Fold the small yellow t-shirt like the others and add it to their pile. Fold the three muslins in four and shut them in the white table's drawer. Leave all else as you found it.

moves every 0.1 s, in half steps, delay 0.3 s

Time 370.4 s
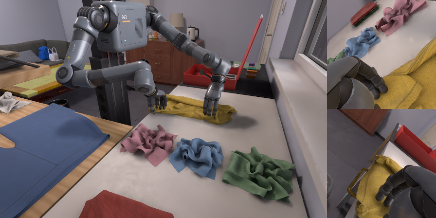C528 R497602441505599509543489589033t516522623i526571625m506572625r485572621e402560438 L561601434500600500540500591028t517476623i526431625m506431625r485431621e535537533

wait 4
L500502500
R500502500
R500504500 L500502500
R499504503 L501504502
R499504503
L500504500
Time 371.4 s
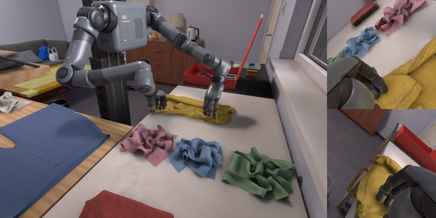C528 R497602441505599510543489589033t516522623i526571625m506572625r485572621e402560438 L561601434500600500540500591028t517476623i526431625m506431625r485431621e535537533

R500502500 L500504500
R500504500 L500504500
R500504500
R501504502t500502500i500499500m500499500r500496500 L498504501t500498500i500501500m500501500r500503500
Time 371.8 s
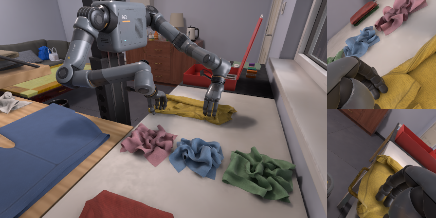C528 R496603441505599509543489589033t516522623i526571625m506571625r485572621e402560438 L561602434500600500541500591028t517476623i526431625m506431625r485431621e534537532

Rt501511498i500494499m500497499r501494500 L501504502t501489498i500506499m500503499r501506500
R502504503t502522494i499488497m500494498 L501504502t502479494i499511497m500506498
Rt504532489i499482495m500490497 L502504503t503469488i499517494m500510496r500504500
R502500503t503528488i499484495m500490497r500497500 Lt503473488i499516494m500510497r500503500
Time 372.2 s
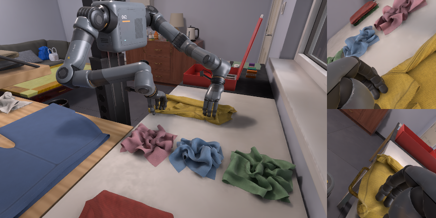C528 R496603441505599509543490589029t517524623i526570624m506570624r486568621e402560438 L561603434500600500541500591024t517473623i525433624m506432624r486434621e534537532

R502500503t502517492i499489496m500492498r500496500 L502500503t502484493i499511496r500503500
R502500503t502517492i499486495m500492498r500495500 L500500504t503484492i499514495m500505499r500503500
R502502503t502516493i499487496m500493499 L500504504t502485493i499514495r500504500
R502504503t502519491i499484495m500492498r500497500 L502504503i499515495m500505499r500504500
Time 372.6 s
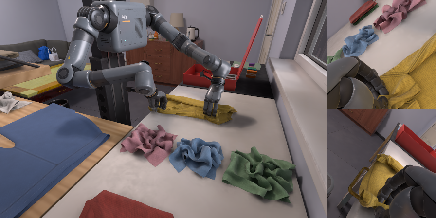C528 R497604442505599510543489589001t518544618i525561622m506563622r486564621e403561439 L561603435500600500541500591000t518454618i525441622m506442621r486438621e534537533

R502504503t502519492m500492498r500497500 L502504503t502486494
R500504504t503521490i499482494m500491497r500497500 L502504503t503482491i499517494m500506498r500502500
R500504504t503522489i499482493m500490497r500497500 L502504503t503482491m500506498r500502500
R502504503t503523488i498481492m500490496r500497500 L502504503t503480490i498518493m500507498r500502500
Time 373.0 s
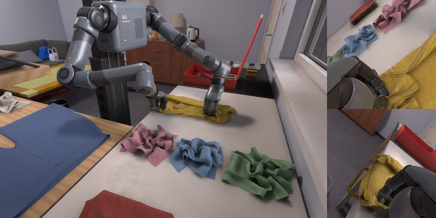C528 R497604443505599510543489589001t518544619i525561624m506561623r486560621e403561439 L562604436500600500541500591000t518454619i525441623m506443622r487443621e534538533

R502504503t503524488i498480492m500490496 L502504503t504479489i498519493
R500504504m500490496 L502504503i498519492m500507497r500502500
R500504504r500498500 L503504505t504477488i498520492m500508497
Rt503525487m500489496 Lr500502500
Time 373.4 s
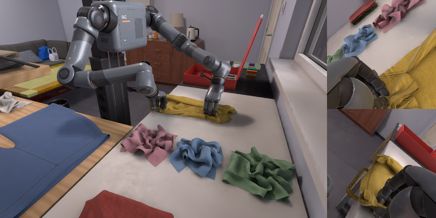C528 R498604443505599510543489589000t519544620i525560624m506560624r487556621e403561439 L562604436500600500541500591000t518454619i525441624m506444623r487445621e534538534

R501504502i498479491
Lt504476487i498521491m500509496r500502499
Rm500489495
Rr500499499
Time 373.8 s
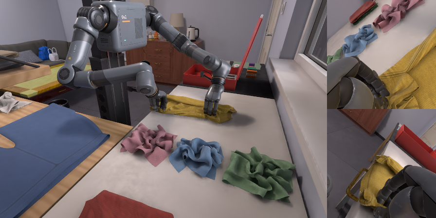C528 R498604444505599510543489589000t519543620i525561625m506560624r487555622e403561439 L562604437500600500540500591000t517454620i525442624m506444623r487447621e535538534

R500502500 Lr500501500
Lt504475487
R500504500 L501504502
Ri498478491
Lt504475486i498522490m500510496
Rt503526486
R501500502 L501502502r500501500
R500492504503500501500m500488495 L502494503
R500482507506500499500r500499500 L503486505
R501476509505500497500 L503480505i498523490
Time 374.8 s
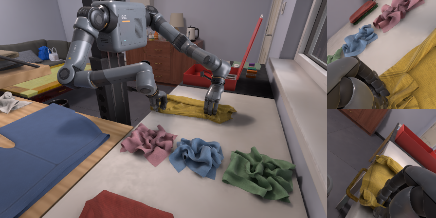C528 R498604444505599510543489589000t519543620i525560625m506559624r487554621e403561439 L562604437500600500540500591000t517454620i525441625m506445624r487448621e535538535

R501476509505500497500 L500476504
R501478506506500499500t503527486 L500478504
R501482509508500498500 L501482506t504474486
R505488516510500497500i498477490 L502490511
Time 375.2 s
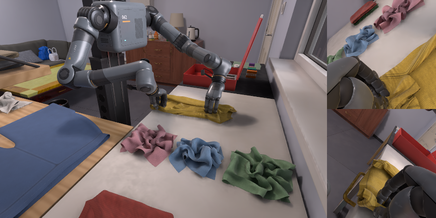C528 R498600446506599513543485589000t519543620i525560625m506559625r487553621e403561439 L563601438500600500540500591000t517454620i525442625m506445624r487449621e537538537

R506492522513500494500 L502496515r500501500
R507494524513500494500 L505498516m500510495
R507496524513500494500r500499500 L504498514
R507496524514500492500 L502498515t504474485
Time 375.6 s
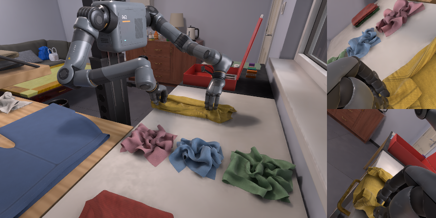C528 R499596449509598520543479588000t519544621i525561625m506559625r487553621e403562440 L563598440500600500540500591000t517454621i525442625m506445624r487449621e538539541

R508498521514500492500m500487494 L502498515
R507502519513500494500 L503500512
R506506517511500496500 L503502510
R508508516511500496500 L502504508
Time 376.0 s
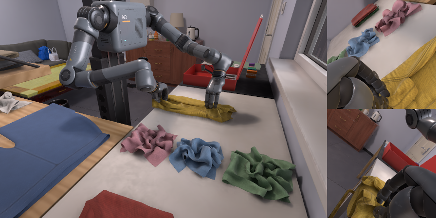C528 R501595454514595529541467585000t519544621i525561625m506559625r487552621e403564443 L564597443500600500540500591000t517454621i525442625m506445624r487450621e539540544

R508508516511500496500 L501502509
R507508515510500494500 L502502511
R504508514509500495500 L501502509
R502504508 L500502504
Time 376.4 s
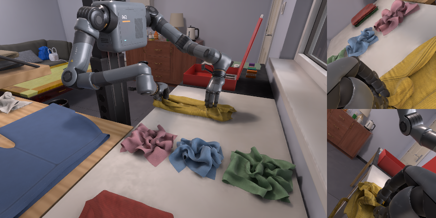C528 R503597458518591538540458582000t519544621i525561625m506559625r487552621e404566446 L564598445500600500540500591000t517454621i525442625m506445624r487450621e540541546

hold
hold
hold
hold
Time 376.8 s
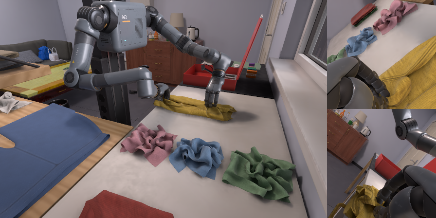C528 R504598461520588542539453580000t519544621i525561625m506560625r487552621e404566448 L565598446500600500540500591000t517454621i525442625m506445624r487450621e540541547

hold
L497500499
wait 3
R501502502t503525487i498477491m500488495 Lt504475486
R501504506498500501500t501514494i499484494m500492496r500503500 L501502502t502486493i499515494m500505497r500497500
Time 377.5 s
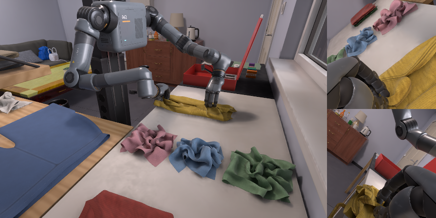C528 R504598460520588542539453580000t519544621i525561625m506560625r487552621e404566448 L564598446500600500540500591000t517454621i525442625m506445624r487450621e540541547

R502506508497500502500t499498501i500494498m500498499r499507500 Lt500504501i500504498m500498500r499492500
R501504506494500501500t498490502i500499499m500501499r499508500 L501504502t499511503i500500499m500496501r499492500
R503504505t498486502i500503499m500504499r499508500 Lt499517503i500495499m500491500r499491500
R501506506497500502500t499490502i500503500m500502500r500503500 L501502502t500512502i500497500m500495500r500496500
R501506506497500502500t500491501i501506500m500505500r500505500 L501502502t500509501i501493501m500493500r499493500
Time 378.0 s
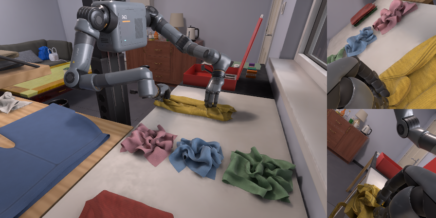C528 R504599462519590540539456581002t518540622i525559625m506559625r486558621e405566448 L564599447500600500540500591000t517458622i524442624m506443624r487444621e540541547

R504504507496500500500t500497500i500503500m500503500 Lt500504500m500496500
R507500515494500501500t500497500i500503500m500504500r500504500 L502496503t500502500
R509496523495500503500i500502500 L504488507i500499500
R511496526495500503500t500499500 L502484508
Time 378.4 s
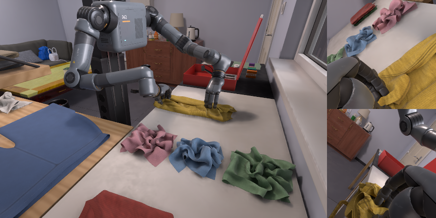C528 R505600463518591537539459582019t517528624i525564624m506564624r486564621e405567448 L565599447500600500540500591020t517471624i525436625m506435624r486436621e540542547

R512496528495500503500r500501500 L502484508
R512496528494500501500 L502484508
R511494526494500501500t500498500i500502500m500502500r500502500 L504482507500498500500t500502500i500498500m500499501r500498500
R508480514495504503500 L506476510500490500500
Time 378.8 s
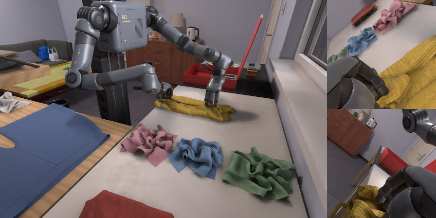C528 R507600468516593533541463584022t517527624i525566624m506566624r486566621e406567448 L565596448500600500540500591021t517472624i525435625m506434624r486435621e541541549

R507466503493510504500t500497500i500503500m500503500r500503500 L508470514500482500500t500503500i500497500m500498500r500497500
R505458497493512504500 L509466515500478500500m500498500
R505456497493512504500t500498500i500503500m500502500r500502500 L509464515500476500500t500502500i500498500m500498500r500498500
R507458496493512504500e505500497 L511466514500476500500t500502500i500498500m500497500r500497500
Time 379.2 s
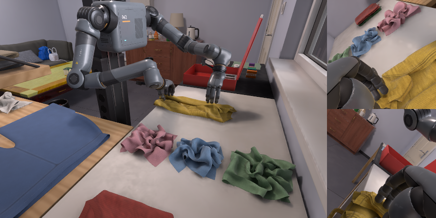C528 R509596471515595528544469584026t516525624i525568624m506568624r485568621e407567448 L567591450500600500534500594025t517474624i525433625m506433625r486433621e542541554

R507462496493512504500m500501500e508502498 L510470513500480500500
R503476498r500501500 L507480508500488500500
R500492500498502501500
R500500500
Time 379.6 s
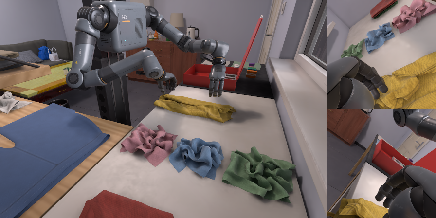C528 R510587470514597522553475581030t516524623i526571624m506570624r485570621e408567447 L569584453500600500517500599030t516476624i526430625m506430625r485429621e543542560

hold
R505500497500502500500t500499500m500501500 L501500502500498500500t500501500i500499500m500499500
R523496477498512504500 L509498507503488501500
R545490454495524508500t500498500i500501500m500501500r500501500 L516496511503478501500t500502500i500499500m500499500r500499500
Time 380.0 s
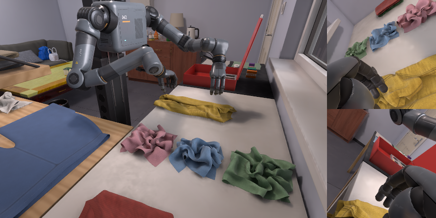C528 R510586470513597521554475581031t516523623i526571624m506570624r485571621e408567446 L569583454500600500515500599030t516476624i526430625m506429625r485429621e543542560

R555488444495530510500m500501500 L521496511503472501500i500499500e502498515
R557488443495530510500i500501500m500501500r500502500 L521496511503470501500i500499500m500499500r500498500
R557488443493530509500m500501500r500501500 L522494513503472501500i500499500r500499500
R554490442492532510500t501499500i500501500m500501500r500501500 L522494513503472501500t500501500i500499500m500499500r500499500
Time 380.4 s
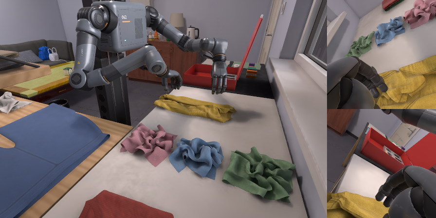C528 R518584461511598516567481572033t516522623i526572624m506572625r485572621e415567443 L572582456500600502501498600033t516478624i526429625m506428625r485428621e544542562

R555490441492532510500m500501500 L521494511503472501500i500499500m500499500
R557488443493530509500t500498500i500502500m500501500r500501500e554492489 L519496512504472502500t500502500i500498500m500499500r500499500
R557488443493530509500m500501500 L522496513504472502500i500499500m500499500
R555488444493532509500t500498500m500501500r500502500 L522494513503472501500i500499500m500499500r500498500
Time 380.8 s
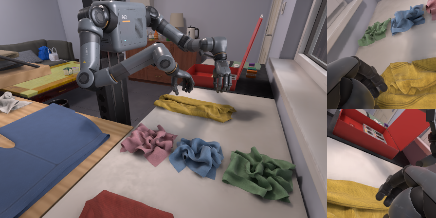C528 R531581448506599509583489555035t517521623i526573624m506573625r485573621e425564439 L577581458498600503479496598035t516479624i526427625m506427625r485427621e543542564

R555488444493532509500m500501500r500501500 L522494513503472501500m500499500r500499500
R555490444493530509500i500501500m500502500r500501500 L519494512503472501500t501502500i500499500m500498500r500499500
R557490443492530510500t500499500m500501500r500501500 L519494512503472501500i500499500m500499500r500499500
R557488443492530510500t500499500i500501500m500501500 L521496511503472501500t500502500i500498500m500499500
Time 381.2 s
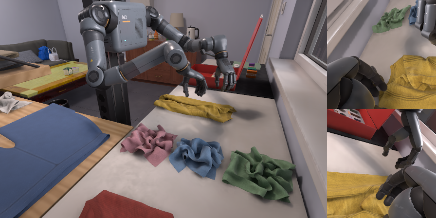C528 R543579435501600505594498533038t517519623i526574624m506574625r485575621e438561436 L582580461496600505458494591038t516480624i526426625m506426625r485425621e543543565

R555488441493530509500t500499500i500501500r500501500 L522496513504472500500r500499500
R551490446493528509500t500499500 L521494511504474500500
R532494467496518505500 L511496507503484501500
R512498488
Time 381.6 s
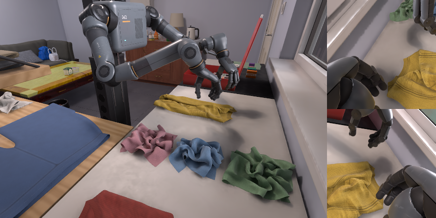C528 R555576422493600501599506511040t517518623i526575624m506575625r485575621e451554434 L586579464495600506440492579041t517482624i526424625m506425625r485425621e543544564

hold
R498498501
L500500500
hold
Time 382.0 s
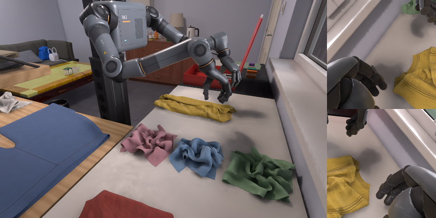C528 R559575418491600500600509503041t517518623i526576624m506575625r485576621e456552433 L588578465494600507434491575041t517482624i526424625m506425625r485424621e543543564

hold
L500500500
hold
L500500500
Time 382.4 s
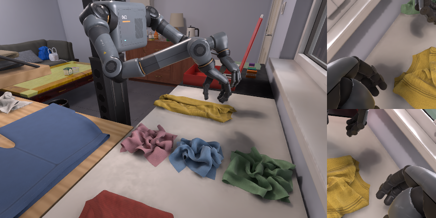C528 R559575418491600500600509503041t517518623i526576624m506575625r485576621e456552433 L588578465494600507434491575041t517482624i526424625m506425625r485424621e543543564

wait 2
R514516503500508500500t500499500i500501500m500501500r500501500 L508514486502496503500
R527532507498516501500t500498500i500502500m500503500r500502500 L515528475506490506500
R535540507499520503500t500498500m500502500 L518536468506488506500
R535538504500520500500t500497500i500502500m500502500r500503500 L521536469506488506500
R533538508500520500500r500502500 L519534470506486506500
R531536509500520500500t500498500i500502500m500502500r500502500 L516532469506486506500
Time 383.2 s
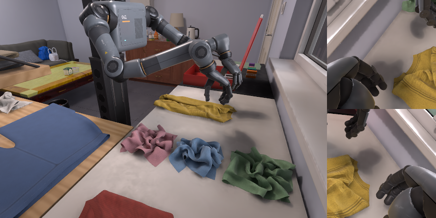C528 R563580418491600500599509495044t517517623i526577624m506577625r485577621e459552436 L590582461491599509431487571041t517482624i526424625m506425625r485424621e542542556

R533536508500520500500 L518532468506488506500
R532536506498518501500t500499500 L517532471505490504500
R521532504498512501500 L512528481504492502500
R511528503499506498500 L505524490500494500500
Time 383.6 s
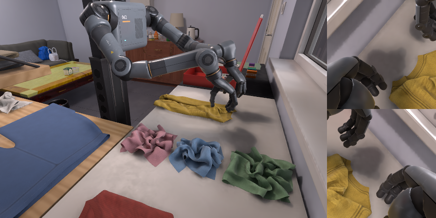C528 R570588420490599502597510479048t517514623i526579624m506579625r485579621e465551441 L594590455484598513425480563042t517482624i526424625m506425625r485424621e540538542

R507524503499504498500 L501522495
R505524504500504500500 L501522497500498500500
R507524503500506500500 L503524493500496500500
R505524501 L502524492
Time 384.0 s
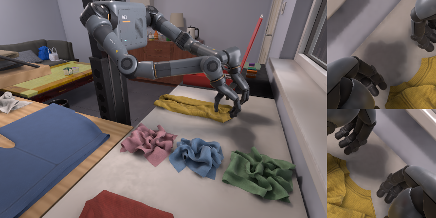C528 R574595420490599503595511471049t517514623i527579624m506580625r484580621e469551444 L596596451482597514422477559042t517482624i526424625m506425625r485424621e537535535

R503516501500502500500
L500502500
hold
hold
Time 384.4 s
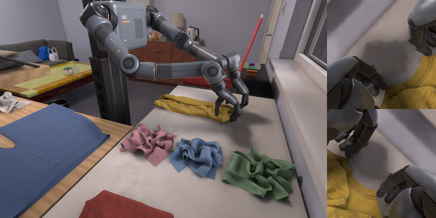C528 R576601421489599503594511468049t517514623i527579624m506580625r484580621e470550446 L596601449481597513421477557042t517482624i526424625m506425625r485424621e535534531

hold
R499506498 L502504499
R500510500 L502508499
R501508502 L499506498
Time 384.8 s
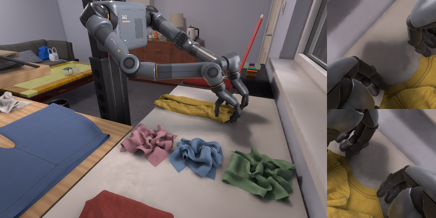C528 R576601421490599503594511468049t517514623i527579624m506580625r484580621e470550446 L596601450482597513421477557042t517482624i526424625m506425625r485424621e535534531

hold
L500500500
hold
hold
